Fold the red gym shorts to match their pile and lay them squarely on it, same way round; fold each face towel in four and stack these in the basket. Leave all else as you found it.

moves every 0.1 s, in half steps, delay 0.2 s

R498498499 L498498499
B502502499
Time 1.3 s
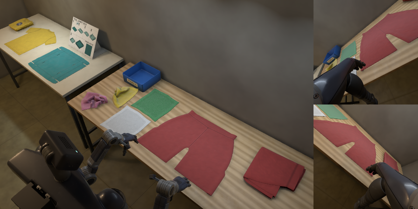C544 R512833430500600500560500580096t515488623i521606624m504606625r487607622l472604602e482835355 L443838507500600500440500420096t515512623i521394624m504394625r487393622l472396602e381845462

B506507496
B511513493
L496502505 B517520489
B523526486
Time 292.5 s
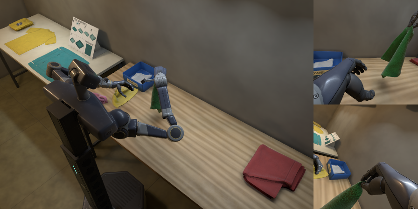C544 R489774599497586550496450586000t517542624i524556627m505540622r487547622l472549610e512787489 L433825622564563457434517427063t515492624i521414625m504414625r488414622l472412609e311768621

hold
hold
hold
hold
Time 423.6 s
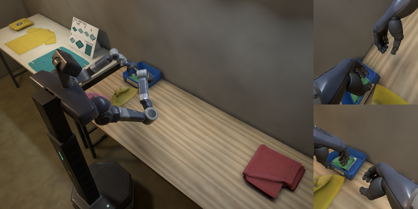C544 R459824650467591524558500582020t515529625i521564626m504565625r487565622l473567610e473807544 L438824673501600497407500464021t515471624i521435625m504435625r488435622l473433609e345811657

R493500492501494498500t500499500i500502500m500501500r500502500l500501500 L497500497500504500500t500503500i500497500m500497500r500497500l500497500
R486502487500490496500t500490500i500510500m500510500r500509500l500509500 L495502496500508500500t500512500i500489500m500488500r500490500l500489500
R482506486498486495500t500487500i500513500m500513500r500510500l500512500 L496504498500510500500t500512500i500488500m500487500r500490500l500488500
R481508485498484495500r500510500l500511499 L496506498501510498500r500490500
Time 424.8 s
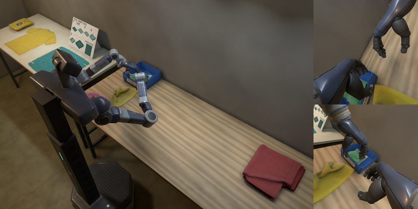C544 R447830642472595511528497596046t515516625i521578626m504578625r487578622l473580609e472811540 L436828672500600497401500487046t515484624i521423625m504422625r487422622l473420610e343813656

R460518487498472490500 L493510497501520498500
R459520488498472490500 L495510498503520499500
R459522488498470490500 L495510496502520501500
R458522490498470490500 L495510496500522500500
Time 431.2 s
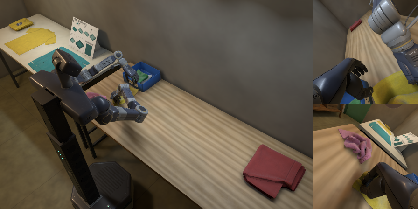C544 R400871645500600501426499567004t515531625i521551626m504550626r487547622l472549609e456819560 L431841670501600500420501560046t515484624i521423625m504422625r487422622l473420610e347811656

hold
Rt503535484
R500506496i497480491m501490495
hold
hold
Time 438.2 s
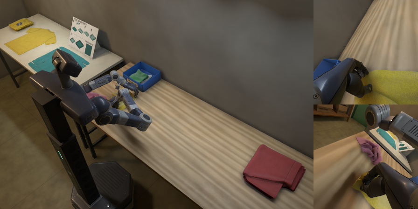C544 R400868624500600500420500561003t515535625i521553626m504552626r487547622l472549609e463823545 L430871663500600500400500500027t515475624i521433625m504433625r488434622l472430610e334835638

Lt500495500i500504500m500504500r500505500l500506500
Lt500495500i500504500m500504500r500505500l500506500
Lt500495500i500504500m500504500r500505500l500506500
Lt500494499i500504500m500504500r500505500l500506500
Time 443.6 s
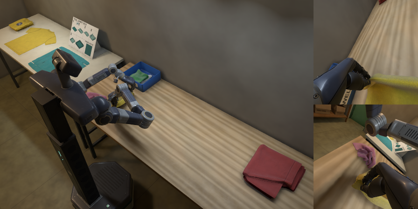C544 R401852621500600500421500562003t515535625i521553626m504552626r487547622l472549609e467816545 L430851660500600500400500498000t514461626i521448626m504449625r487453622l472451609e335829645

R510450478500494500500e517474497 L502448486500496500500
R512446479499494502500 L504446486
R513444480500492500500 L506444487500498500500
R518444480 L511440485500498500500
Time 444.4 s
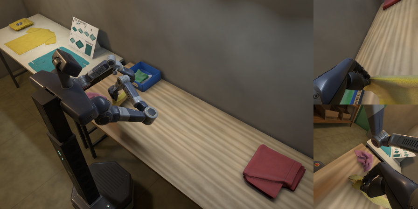C544 R408828613501600500417500556003t515535625i521553626m504552626r487547622l472549609e474805543 L433827655500600500400500495000t514461625i521448626m504449625r487453622l472451609e345817653

R535442476e516472483 L537444475
R536452474e514478478 L538454473
R537462475e511486474 L539464471
R538474473e509492469 L539474471
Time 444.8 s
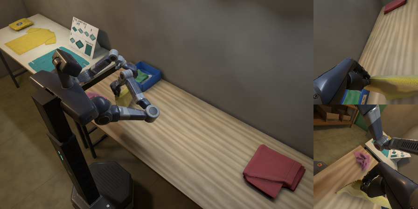C544 R415814608500600500417500556003t515535625i521553626m504552626r487547622l472549609e478798539 L442814650500600500400500495000t514461625i521448626m504449625r487453622l472451609e355807655

R541482472e509498465 L541482472
R541486472e507502464 L541488472
R541488472e505504465 L541490472
R541492472e504506462 L541490472
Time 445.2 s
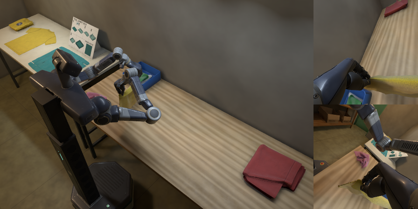C544 R425809602500600500417500556003t515535625i521553626m504552626r487547622l472549609e480798532 L451809644500600500400500495000t514461625i521448626m504449625r487453622l472451609e364802654

R541492472e502504466 L538492473
R537494475e502502470 L536494474
R532496477 L533496475
R529496478 L529496480
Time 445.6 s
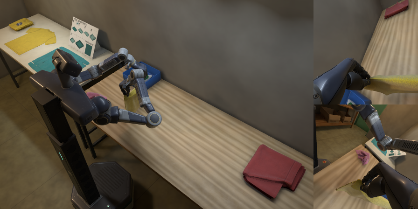C544 R434807596500600500417500556003t515535625i521553626m504552626r487547622l472549609e480798524 L461807638500600500400500495000t514461625i521447626m504449625r487453622l472451609e371798650

R525498483 L523496484
R513500490 L511498490
L502500496
R496498500
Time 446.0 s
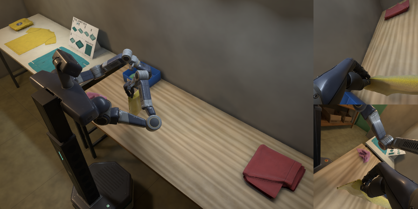C544 R441807592500600500417500556003t515535625i521553626m504552626r487547622l472549609e480799520 L467807634500600500400500495000t514461625i521447626m504449625r487453622l472451609e376796648

hold
hold
hold
L496498500
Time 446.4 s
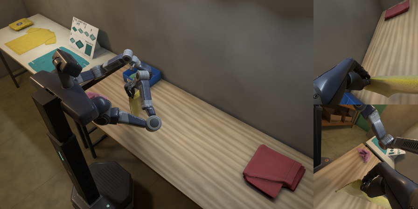C544 R441807592500600500417500556003t515535625i521553626m504552626r487547622l472549609e480799520 L467807634500600500400500495000t514461625i521447626m504449625r487453622l472451609e376796648

R496498500
hold
hold
hold
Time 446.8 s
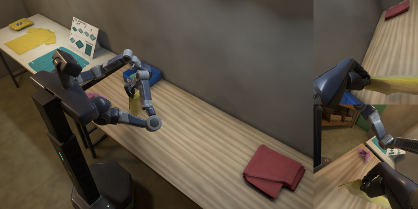C544 R441807592500600500417500556003t515535625i521553626m504552626r487547622l472549609e480799520 L467807634500600500400500495000t514461625i521447626m504449625r487453622l472451609e376796648

hold
hold
hold
hold
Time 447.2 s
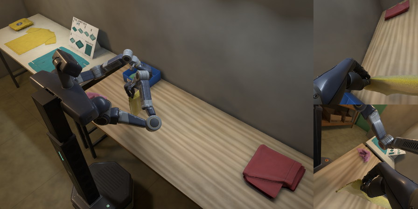C544 R441807592500600500417500556003t515535625i521553626m504552626r487547622l472549609e480799520 L467807634500600500400500495000t514461625i521447626m504449625r487453622l472451609e376796648

hold
hold
hold
hold
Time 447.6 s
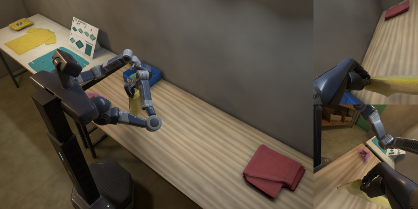C544 R441807592500600500417500556003t515535625i521553626m504552626r487547622l472549609e480799520 L467807634500600500400500495000t514461625i521447626m504449625r487453622l472451609e376796648

hold
hold
hold
hold
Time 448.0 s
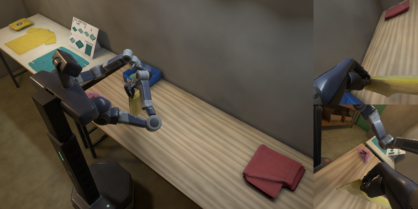C544 R441807592500600500417500556003t515535625i521553626m504552626r487547622l472549609e480799520 L467807634500600500400500495000t514461625i521447626m504449625r487453622l472451609e376796648

hold
hold
hold
hold
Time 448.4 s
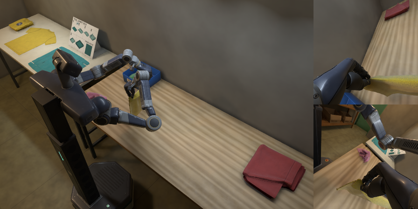C544 R441807592500600500417500556003t515535625i521553626m504552626r487547622l472549609e480799520 L467807634500600500400500495000t514461625i521447626m504449625r487453622l472451609e376796648

hold
R496510500 L496508500
R493522501 L493520501
R490528502 L492528503
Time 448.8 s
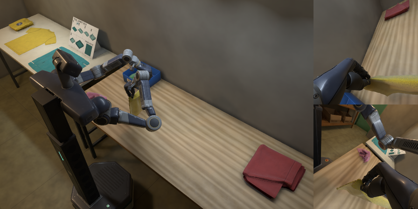C544 R441807592500600500417500556003t515535625i521553626m504552626r487547622l472549609e480800520 L467807634500600500400500495000t514461625i521447626m504449625r487453622l472451609e376796648

R489530504 L491530505
R489534506 L489534506
R489536506 L486536507
R483538508e491520496 L483538508
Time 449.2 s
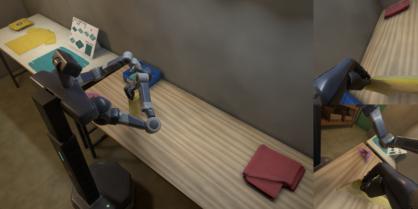C544 R439814593500600500417500556003t515535625i521553626m504552626r487547622l472549609e478805519 L466814635500600500400500495000t514461625i521447626m504449625r487453622l472451609e373802648

R481538509e492518499 L481538509
R477538512e492518503 L477536512499500497500
R471536516499500497500 L471536516
R465534519 L465536519499500497500
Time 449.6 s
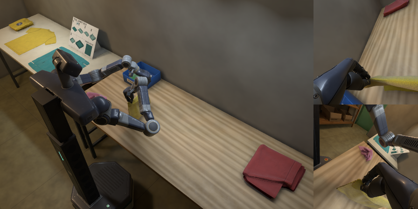C544 R436823595500600500417501556003t515535625i521553626m504552626r487547622l472549609e476809519 L462822637500600500400500495000t514461625i521447626m504449625r487453622l472451609e367808648

R462534522499500497500 L461536524499500497500
R459534523497500497500 L458534525497500497500e452530505
R456534524 L458534525
R456534524499500497500 L458534525498500499500
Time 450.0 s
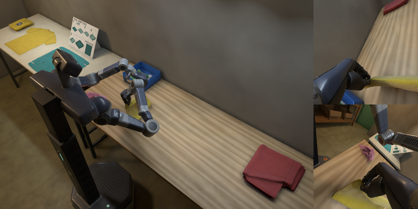C544 R429831599502600498417503556003t515535625i521553626m504552626r487547622l472549609e474812524 L455831641503600499400502495000t514461625i521447626m504449625r487453622l472451609e357816649

R459532523500500496500 L459534523498500499500
R462532522 L462532522
R464532521 L464532521
R467530520 L465530519
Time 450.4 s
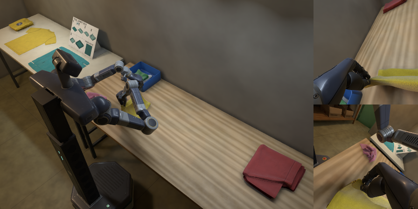C544 R420839605505600497417506556003t515535625i521553626m504552626r487547622l472549609e472815531 L446839647504600497400504495000t514461625i521447626m504449625r487453622l472451609e347823648

R468528518e493506521 L468528518
R468526517 L468526517
R471524516 L471524516
R475522513 L474520515
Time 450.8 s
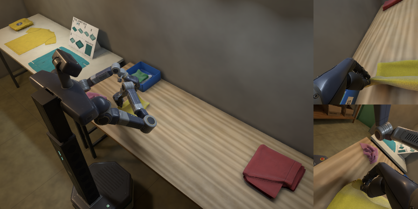C544 R413846610505600497417506556003t515535625i521553626m504552626r487547622l472549609e470817536 L439846651504600497400504495000t514461625i521447626m504449625r487453622l472451609e340828645

R477520512 L476518514
R480516511 L480516511
R483512508 L483514508
R489506504
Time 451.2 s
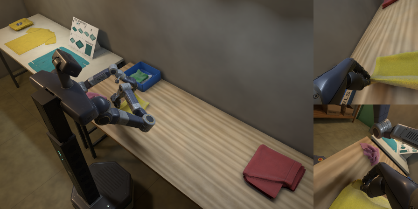C544 R407851613505600497417506556003t515535625i521553626m504552626r487547622l472549609e467819540 L433850655504600497400504495000t514461625i521447626m504449625r487453622l472451609e335831643

L496500500
hold
hold
hold
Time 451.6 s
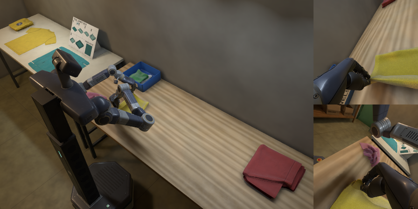C544 R406852614505600497417505556003t515535625i521553626m504552626r487547622l472549609e467819541 L432852656504600497400504495000t514461625i521447626m504449625r487453622l472451609e334832642

L501500498501500498500
hold
R502500496
hold
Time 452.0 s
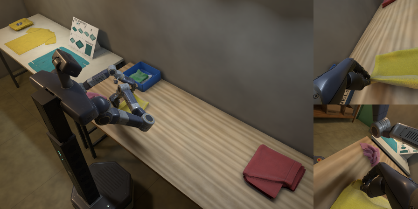C544 R406852614505600497417505556003t515535625i521553626m504552626r487547622l472549609e467819541 L432852656505600497400505495000t514461625i521447626m504449625r487453622l472451609e334832642

hold
R498498499
hold
R504498495 L502498495
R514500489501500503500 L511498490503500503500e512488512
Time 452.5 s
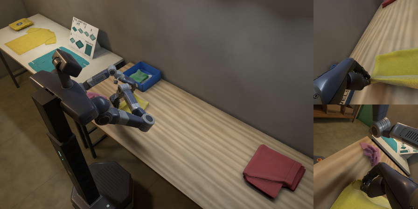C544 R406852614505600497417505556003t515535625i521553626m504552626r487547622l472549609e467819541 L432852656505600497400505495000t514461625i521447626m504449625r487453622l472451609e334832642

R521502483504500506500 L523500484504500506500
R529502478505500509500 L531502479503500508500
R533502475505500509500 L533502475505500509500
R535506476505500509500 L533504475507500510500
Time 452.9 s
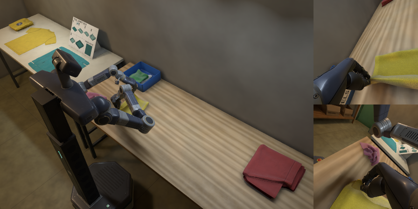C544 R409852612501600499417502556002t515535625i521553626m504552626r487547622l472549609e467822533 L435852654501600499400501495000t514461625i521447626m504449625r487453622l472451609e339829644

R532510477507500510500e491516446 L532510477507500510500
R529516478507500510500e489516447 L531516479509500510500
R526518481507500510500 L526516481507500508500
R522518486505500509500 L520516485506500507500
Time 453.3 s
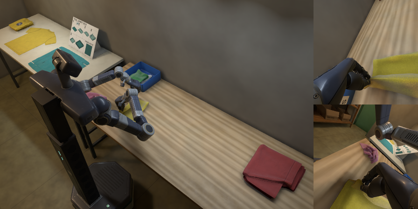C544 R417854607494600504417493556002t515535625i521553626m504552626r487547622l472549609e465826521 L443854649494600504400494495000t514461625i521447626m504449625r487453622l472451609e348825645

R513512490502500505500 L513510490505500504500
L504504495
L498500499500500500500
hold
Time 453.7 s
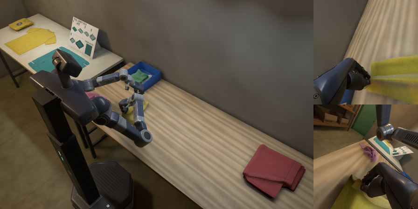C544 R421857605488599507418486556002t515535625i521553626m504552626r487547622l472549609e462828516 L447857646489599508401489495000t514461625i521447626m504449625r487453622l472451609e352824645

hold
hold
R499484497499500497500 L498484499497500497500
R498468499496500494500 L498466499494500493500
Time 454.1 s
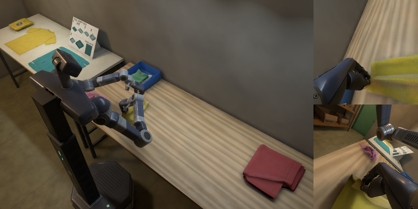C544 R421857605488599507418487556002t515535625i521553626m504552626r487547622l472549609e462828516 L447857647489599508401489495000t514461625i521447626m504449625r487453622l472451609e352824645

R498458499493500490500 L498454499493500490500
R498452499494500489500 L499450497494500489500
R501446498494500489500 L502446496494500489500e499486513
R505444494493500490500 L505442494493500490500
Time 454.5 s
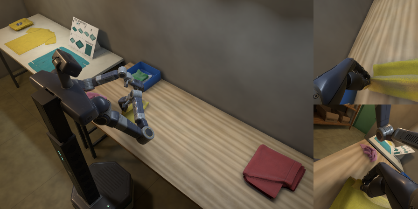C544 R421849604495600503417494556002t515535625i521553626m504552626r487547622l472549609e467823521 L447848646496600503400496495000t514461625i521447626m504449625r487453622l472451609e351824646

R512444488496500494500e527458514 L514440489
R523444484 L526438481
R535444476 L536440474
R542446470 L542440470
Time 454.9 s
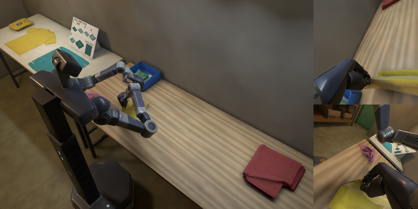C544 R425836602500600500417500556002t515535625i521553626m504552626r487547622l472549609e473814524 L451835644500600500400500495000t514461625i521447626m504449625r487453622l472451609e355818649

R544448469 L542442470
R542452470498500499500 L541446472
R539458471 L538452473
R537462475 L536456474
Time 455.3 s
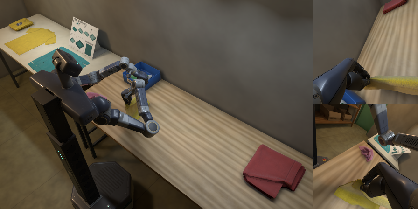C544 R435825596500600500417500556002t515535625i521553626m504552626r487547622l472549609e476809519 L461823638499600500400499495000t514461625i521447626m504449625r487453622l472451609e367808649

R535466476e509478480 L533460475
R531470479e508478482 L531466479
R526476481 L526472481
R520482485 L520478485
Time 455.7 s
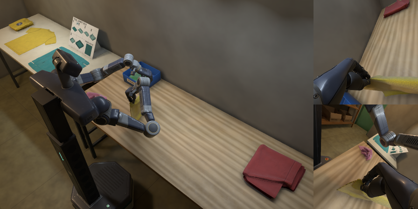C544 R443817591500600500417500556002t515535625i521553626m504552626r487547622l472549609e477805514 L469814633499600500400499495000t514461625i521447626m504449625r487453622l472451609e376800646

R510490491 L510486491
hold
hold
hold
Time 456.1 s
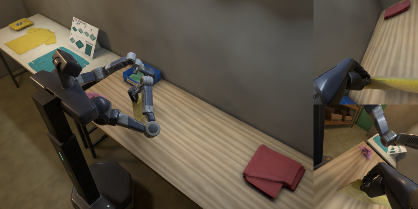C544 R446815588500600500417500556002t515535625i521553626m504552626r487547622l472549609e478804512 L472811630499600500400499495000t514461625i521447626m504449625r487453622l472451609e380797644

hold
hold
R496498500
R495498502
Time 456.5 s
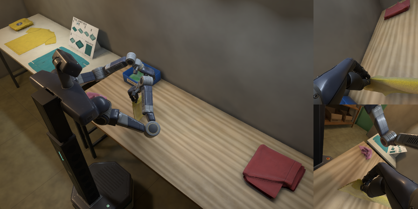C544 R446815588500600500417500556002t515535625i521553626m504552626r487547622l472549609e478804512 L472811631500600500400500495000t514461625i521447626m504449625r487453622l472451609e379797644

hold
R496500500
hold
hold
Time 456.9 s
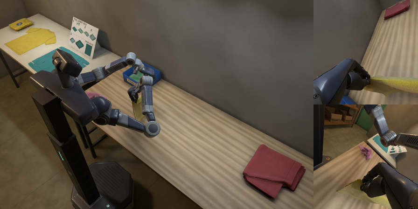C544 R446815589500600500417500556002t515535625i521553626m504552626r487547622l472549609e478804513 L472811631500600500400500495000t514461625i521447626m504449625r487453622l472451609e379797644

hold
hold
hold
hold
